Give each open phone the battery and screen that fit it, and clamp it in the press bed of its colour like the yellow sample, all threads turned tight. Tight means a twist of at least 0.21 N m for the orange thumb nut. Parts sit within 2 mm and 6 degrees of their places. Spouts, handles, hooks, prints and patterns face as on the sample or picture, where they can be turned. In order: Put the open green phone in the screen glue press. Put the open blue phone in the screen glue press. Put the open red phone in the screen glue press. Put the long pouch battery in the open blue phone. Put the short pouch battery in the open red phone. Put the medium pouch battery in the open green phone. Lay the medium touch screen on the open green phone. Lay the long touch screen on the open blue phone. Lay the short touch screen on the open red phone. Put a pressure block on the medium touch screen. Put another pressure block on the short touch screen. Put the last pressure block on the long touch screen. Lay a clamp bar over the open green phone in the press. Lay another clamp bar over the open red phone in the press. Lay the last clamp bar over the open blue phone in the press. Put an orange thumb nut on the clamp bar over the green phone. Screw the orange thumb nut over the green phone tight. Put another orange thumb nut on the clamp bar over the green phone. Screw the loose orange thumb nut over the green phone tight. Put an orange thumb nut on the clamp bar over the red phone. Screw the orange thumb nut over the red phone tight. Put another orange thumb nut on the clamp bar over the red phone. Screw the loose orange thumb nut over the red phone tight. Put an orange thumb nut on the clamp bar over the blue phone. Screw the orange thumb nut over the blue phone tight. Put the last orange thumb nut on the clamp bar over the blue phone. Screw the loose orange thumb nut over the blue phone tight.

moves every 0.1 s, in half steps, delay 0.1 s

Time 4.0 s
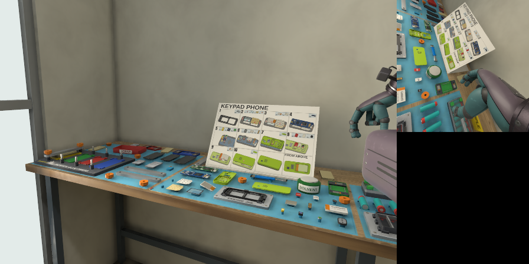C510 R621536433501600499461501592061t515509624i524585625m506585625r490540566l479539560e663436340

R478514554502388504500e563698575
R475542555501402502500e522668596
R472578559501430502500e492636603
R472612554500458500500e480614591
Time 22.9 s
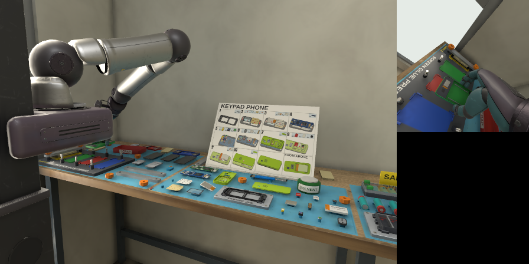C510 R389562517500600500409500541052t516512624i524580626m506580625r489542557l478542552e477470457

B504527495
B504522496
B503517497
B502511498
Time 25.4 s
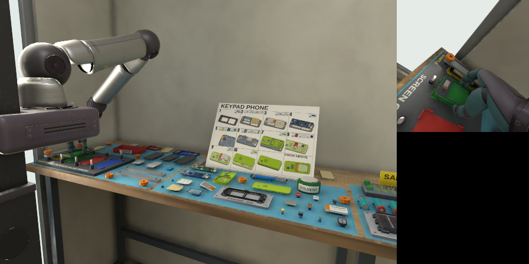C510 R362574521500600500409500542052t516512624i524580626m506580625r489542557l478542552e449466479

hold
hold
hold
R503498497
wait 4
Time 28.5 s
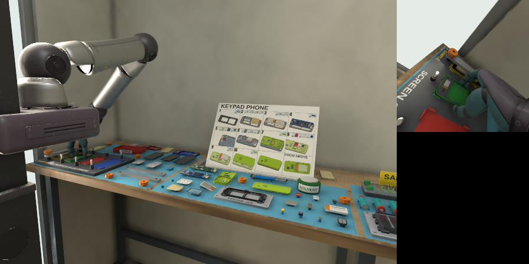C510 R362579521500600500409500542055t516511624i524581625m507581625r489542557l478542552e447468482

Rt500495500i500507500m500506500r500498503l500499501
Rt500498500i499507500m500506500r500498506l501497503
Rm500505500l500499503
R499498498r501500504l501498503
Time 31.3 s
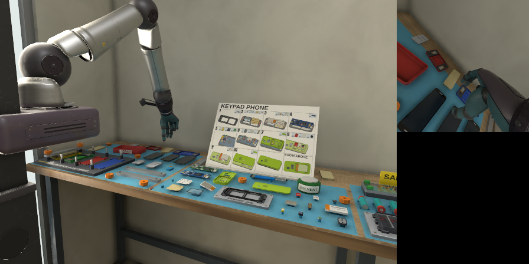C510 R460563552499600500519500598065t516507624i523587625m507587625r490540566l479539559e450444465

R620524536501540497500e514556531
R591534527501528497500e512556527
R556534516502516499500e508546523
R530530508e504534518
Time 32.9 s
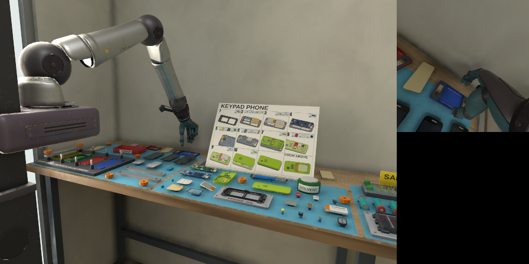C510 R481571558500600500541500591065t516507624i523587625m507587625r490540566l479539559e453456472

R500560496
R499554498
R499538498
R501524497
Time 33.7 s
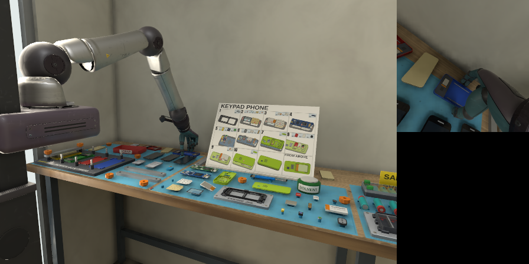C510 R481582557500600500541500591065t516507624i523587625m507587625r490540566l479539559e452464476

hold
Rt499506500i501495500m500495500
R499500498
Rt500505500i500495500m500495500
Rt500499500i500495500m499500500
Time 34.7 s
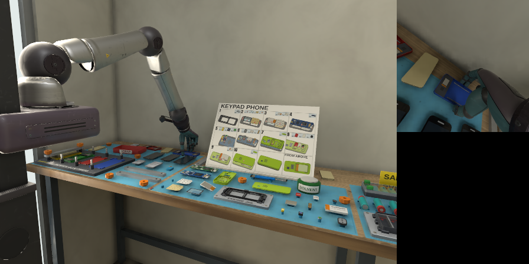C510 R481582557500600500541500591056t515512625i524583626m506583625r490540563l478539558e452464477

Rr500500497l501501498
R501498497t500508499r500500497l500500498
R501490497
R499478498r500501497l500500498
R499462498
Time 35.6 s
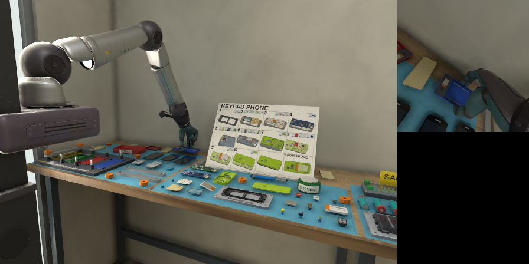C510 R480575557500600500541500591056t515512624i524583626m506582625r490541558l479540553e451458474

R415432440500464500500
R406458433500454500500
R405480431500448500500
R407492435500446500500
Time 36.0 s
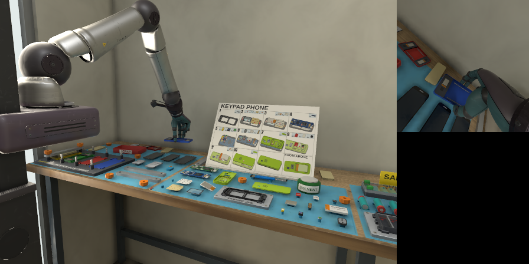C510 R470563549500600500528500596056t515512624i524583626m506582625r490542557l478541552e451445465

R410498438500446500500
R413498439500446500500e579530418
R415498440499446503500e586544413
R419498442501446502500e587558412
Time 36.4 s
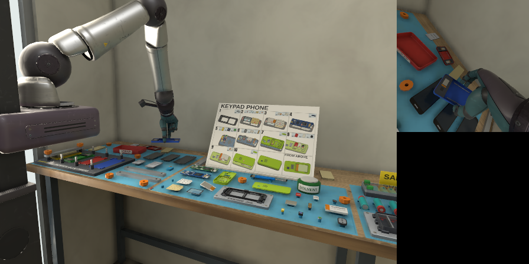C510 R456563540501600500500500600056t515512624i524583626m506582625r490542557l478541552e460444454

R420496444501446502500e580566420
R421498446501446502500e574572425
R421496446500446500500e564574433
R422498443500448500500
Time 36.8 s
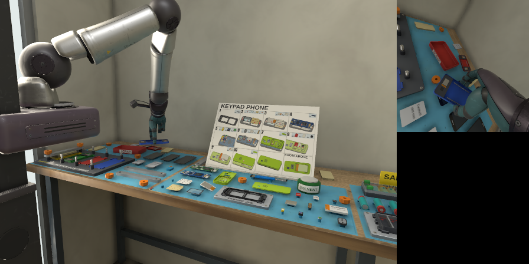C510 R443563531500600500472500596056t515512624i524583626m506582625r490542557l478541552e471452442

R420496444500448500500t499508500i500496500m500496500r500501499l500501499
R419498442501448502500
R417498443501446502500
R416498441501446502500
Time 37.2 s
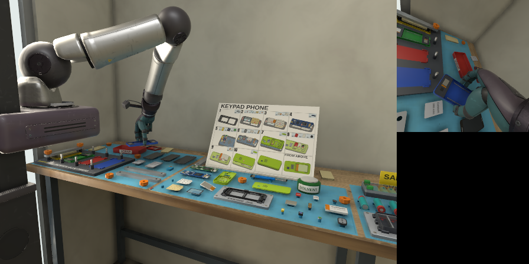C510 R431562523501600500446501584056t514511624i524582626m506583625r490542556l478542552e478461434

R415498438500446500500
R410500438498446501500e513546499
R406506433498446501500e510544507
R401516431498448501500e505542520
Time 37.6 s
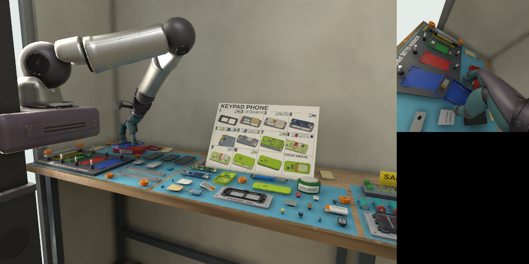C510 R418562514500600500425500566056t514511625i524582626m506583625r490542556l478542552e481469432

R409530436500454500500
R429552449500468500500
R453560464500480500500
R476554480
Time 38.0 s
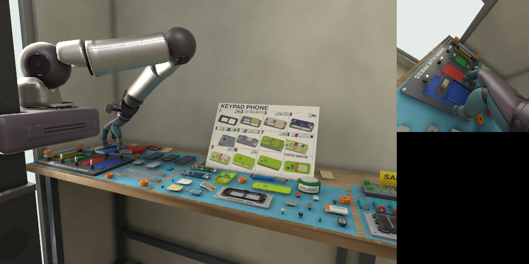C510 R405566505501600500411501545056t514511625i524582626m506583625r490542556l478542552e482475436

R489538490t501508499
hold
hold
hold
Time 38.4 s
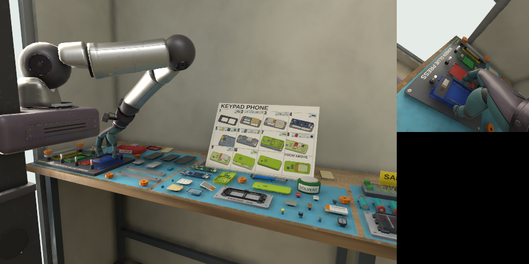C510 R402574502500600500409500541056t514511624i524582626m506583625r490542556l478542552e481478439

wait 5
R498500501
hold
hold
R499498498t502508499
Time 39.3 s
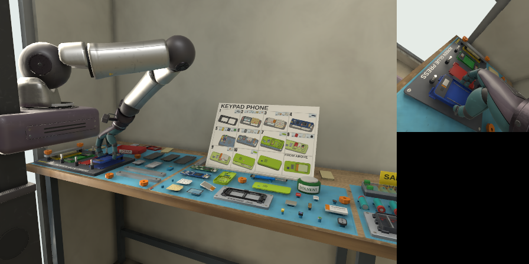C510 R401574503500600500409500541056t514511624i524582626m506583625r490542556l478542552e481478440

hold
hold
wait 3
R499506498
R499512498
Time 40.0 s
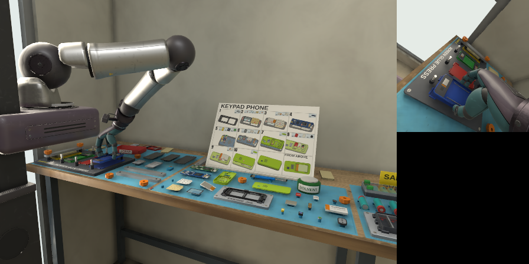C510 R401574503500600500409500541056t516511624i524582626m506582625r490542556l478542552e481478440

R499522498t499508500
R499526498
R499524498
R499520498
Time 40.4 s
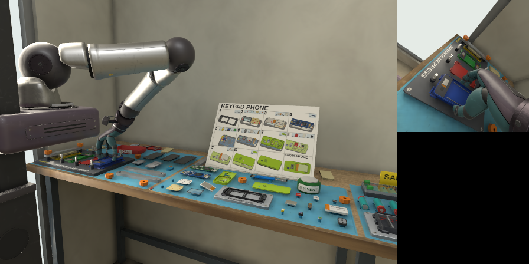C510 R401577503500600500409500541056t515511624i524582626m506582625r490542556l478542552e481480440

R501512497
R502506499
R499502498
R497500497
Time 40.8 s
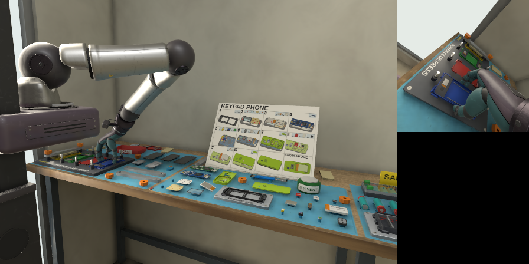C510 R401579503500600500409500541056t515511624i524582626m506582625r490542556l478542552e481481441

hold
R499500498
hold
hold
hold
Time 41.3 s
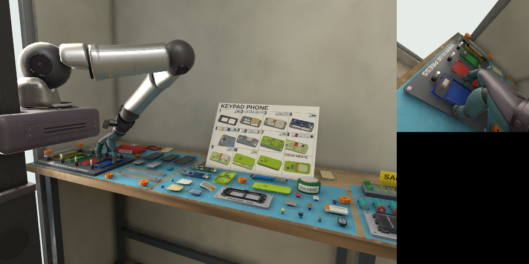C510 R401579503500600500409500541056t514511624i524582626m506582625r490542556l478542552e481481441

Rt500504500i500498500m500498500
Rt500499500i500499500m500499500
Rt500498500i500502500m500502500
Rt500497500i500504500m500504500
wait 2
R499494498m500502500
R499486498m500502500
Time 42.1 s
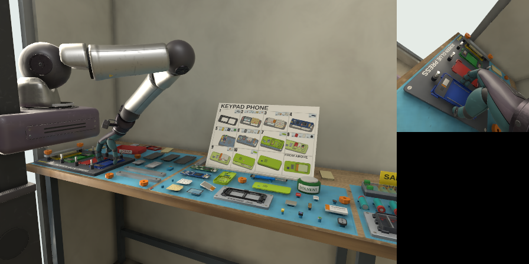C510 R402579503500600500409500541062t514508624i524586626m506585625r490542556l478542552e481481441

R500462500t500499500e504488485
R501432502r500499504l500499501e504474476
R509412524501510502500l501497503e502458475
R522412558501526502500r500497504l501497504e489444496
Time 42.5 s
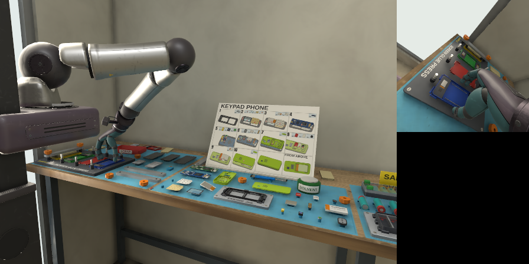C510 R402575503500600500409500541064t514507624i524586626m506587625r490542557l478542552e481479440

R535432596500548500500r500499505l501499505e477428522
R543456623500566500500
R548478634500580500500r500501503l500501503
R550492640500590500500m500499500r500500502l500500502
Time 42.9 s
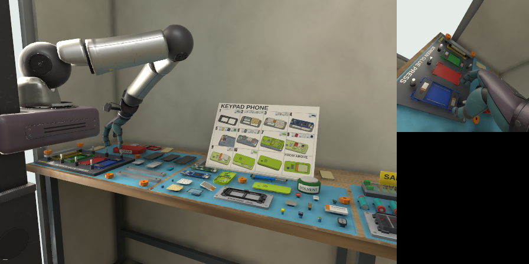C510 R406564514500600499419500558064t514507624i524586626m506587625r490540564l479539557e479469441

R549496636500592500500t501500500r500500502
R545496629502588499500
R542490621504584498500
R545486624505584498500
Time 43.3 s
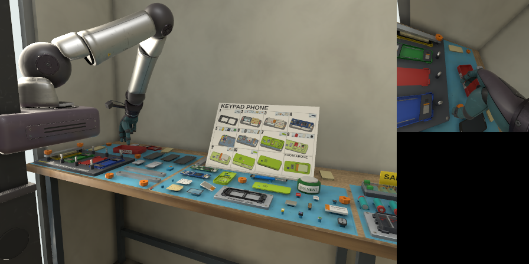C510 R413564534500600497453502588064t515507624i524586626m506586625r490540566l478539559e460449459

R551484633505590498500
R556484642505594498500
R555488646505594496500
R554494647503592497500
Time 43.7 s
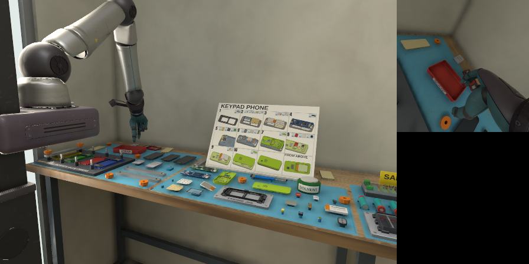C510 R420564553499600498498502600064t515507624i524586626m506586625r490541566l478539559e426439477

R551502646503586497500
R544516625503572497500
R533530597501552497500
R521536561501532497500
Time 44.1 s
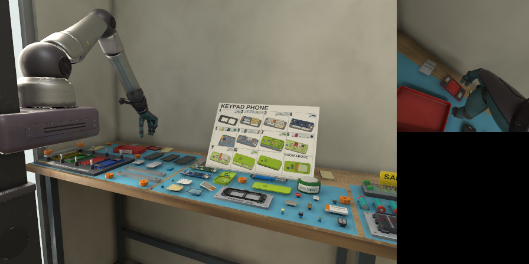C510 R429564576499600499543501591064t515507624i524586626m506586625r490541566l478539559e406449489

R512534532
R508526512
hold
hold
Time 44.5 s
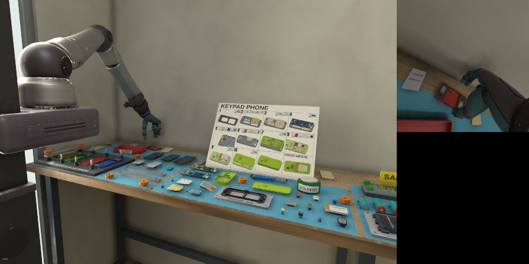C510 R431569584500600500555501584064t515507624i524586626m506586625r490541566l478539559e401460494

hold
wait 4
R503498497
hold
hold
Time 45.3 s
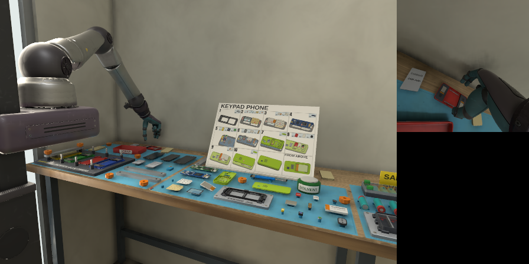C510 R431570584500600500555500584064t515507624i524586626m506586625r490541566l478539559e401461494

hold
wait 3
R501506497t500502500m500499500
R503518497t500507500i500498500m500497500r500500498l501500499
R503538497t500502500i500500499m500499500r500499500l501500500
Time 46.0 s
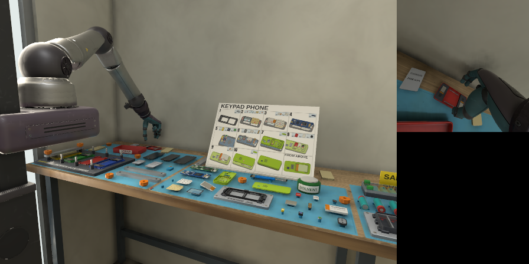C510 R431570584500600500555500584062t515508624i524586626m506586625r490541566l478539559e401461494

R503554497t500505500i500497500m500497500r500500499l500500499
R503558497t500499500i500499500m500499500r500500501l500500501
R502552495
R501536497m500501500
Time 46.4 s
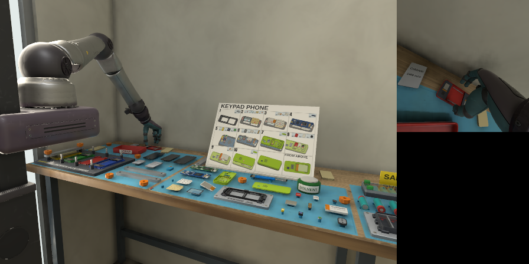C510 R432578584500600499555500584056t515512625i524584625m506583625r490540566l479539559e401466496

R499522498
R501512497
R501506497
hold
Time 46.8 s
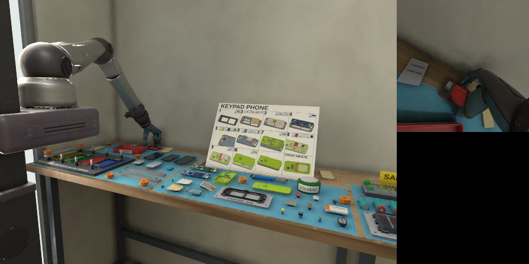C510 R432582584500600500555500584058t515510624i524584625m506584625r490540566l479539560e400470497

hold
hold
Rt500505500i500495500m500495500
hold
Ri500495500m500495500
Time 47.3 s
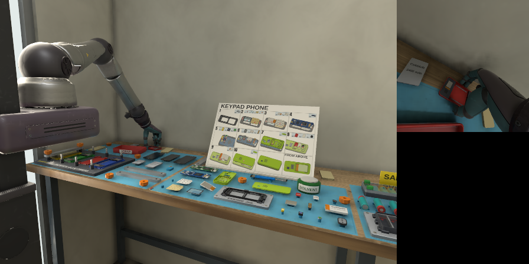C510 R432582584500600500555500584053t515513625i524581626m506581625r490540566l479539560e400470497

Rt500499500i500499500m500499500
Rt500504500i500498500m500498500r500500499l500500499
Rt500509499i499497499m500497499r500500497l500500497
Rl501500497
Rt500509499i500496500m500496499r500500497
Ri500495500m500495499r500500497l501501498
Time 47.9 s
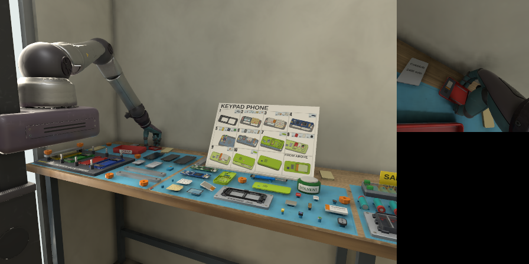C510 R432583584500600500555500584050t515514624i523580625m506580625r490540564l479539557e400470497

Rl500500498
R501496497r500500497l500500498
R501492497l500500498
R501482497r500501497l500501498
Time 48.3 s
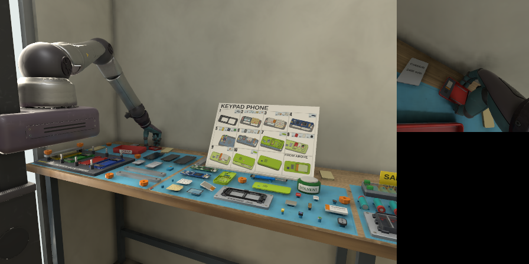C510 R432583584500600500555500584050t515515624i524580625m506580625r490540561l479539555e400470497

R501468497
R498452496
R492426486t501508499r500501499l500501499
R483406473500496500500
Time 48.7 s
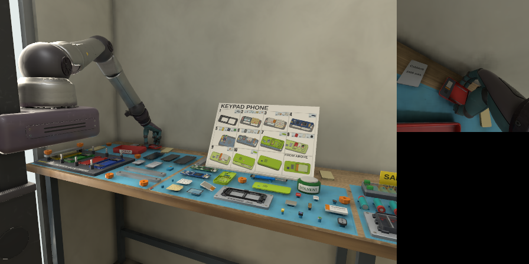C510 R432579584500600500555500584049t515515624i524579625m506580625r490541558l478540553e400467496

R469404451500484500500
R456420432500470500500r499501499
R448448418500458500500
R445468417500450500500
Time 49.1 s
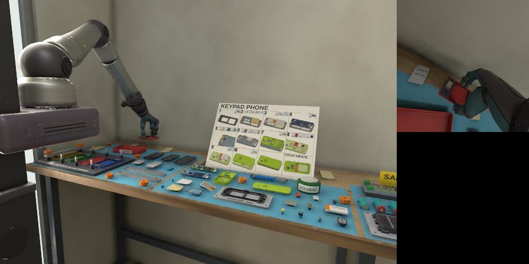C510 R428566578500600500550500587050t515514624i524579625m506579625r490542557l478541552e399453491

R445484417500446500500
R447492421501446502500
R450496424501446502500
R452498427499448503500
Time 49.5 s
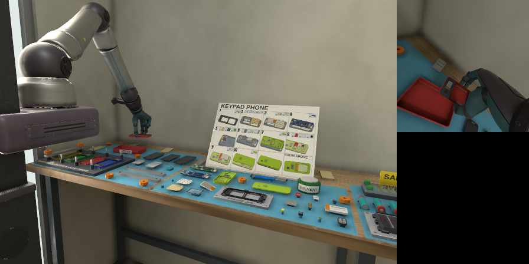C510 R420562566501600500525500597050t515514624i524579625m506579625r489542557l478541552e404442484

R454498428498446501500
R455498430498446501500
R455498430500446500500
R456498432501448502500
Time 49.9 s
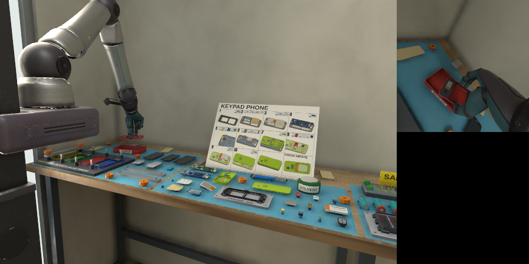C510 R412562555500600500497501600050t515514624i524579625m506579625r489542557l478541552e415437479

R454498433501448502500
R456498432501446502500
R455498430501446502500
R455498430501446502500
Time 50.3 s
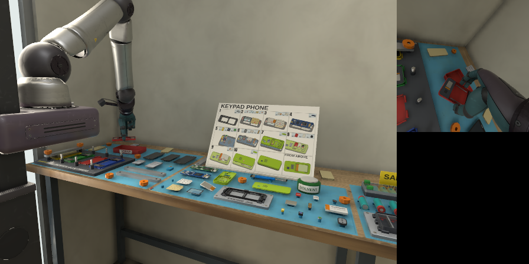C510 R405563545500600500469500595050t515514624i524579625m506579625r489542557l478541552e430437473

R456496432500448500500
R456496432500448500500
R453496431500448500500e639606443
R453496429501446502500e621608447
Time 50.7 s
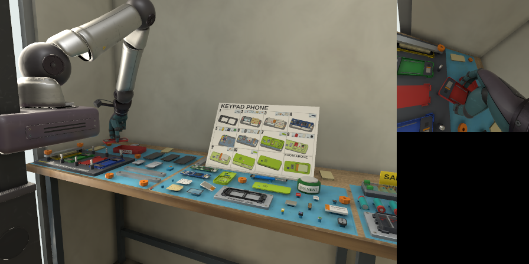C510 R398563535501600500444501583050t515514624i524579625m506579625r489542557l478541552e450445466

R449496426501446502500e597604456
R447498423501446502500e572588465
R443508418501446502500
R442520416499448503500
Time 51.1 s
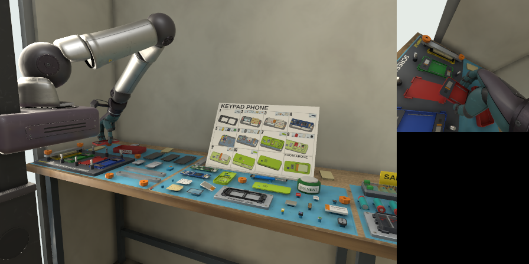C510 R391562524501600500423500564050t515514624i524579625m506579625r489542557l478541552e466459459

R453540429498460501500
R464558446498472501500
R478558466500486500500
R487548482
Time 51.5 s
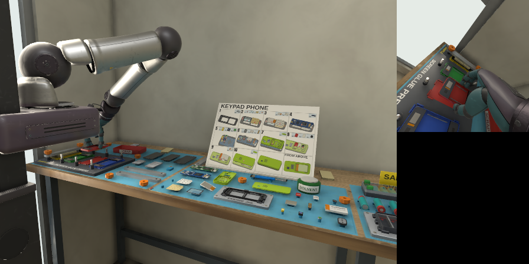C510 R383567513500600500410500544050t515514624i524579625m506579625r489542557l478541552e470469459

R494528492
hold
hold
R501500497
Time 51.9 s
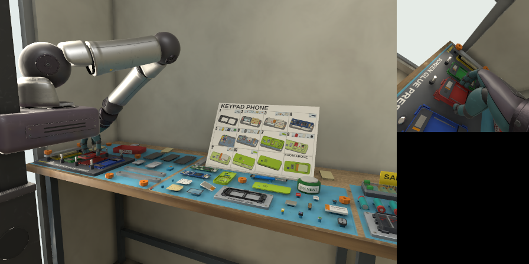C510 R382573511500600500409500542050t515514624i524579625m506579625r489542557l478541552e468472462

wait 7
R499500498
hold
hold
R499498498
hold
hold
R499504498
R500512500500498500500
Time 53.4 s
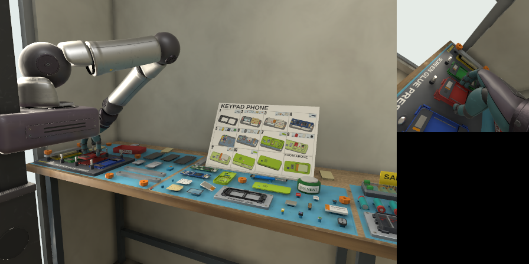C510 R382574511500600500409500542050t515514624i524579625m506579625r489542557l478541552e468472462

R500522500
R500528500e500526509
R501526497e501522506
R501522497e499518507
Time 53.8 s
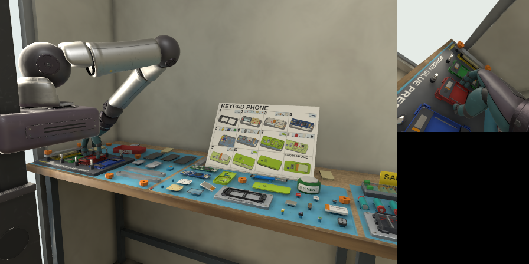C510 R382577512500600500409500541050t515514624i524579625m506579625r489542557l478541552e468474463

Re501512502
R502506499
R499502498
R497500497
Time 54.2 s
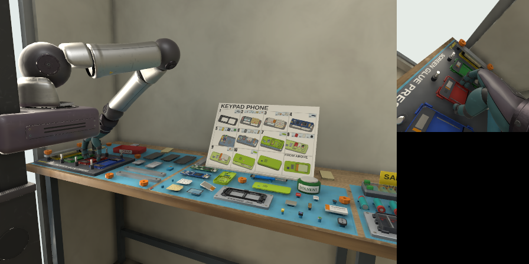C510 R382579512500600500409500541050t515514624i524579625m506579625r489542557l478541552e468476464

R498498496
R499498498
hold
hold
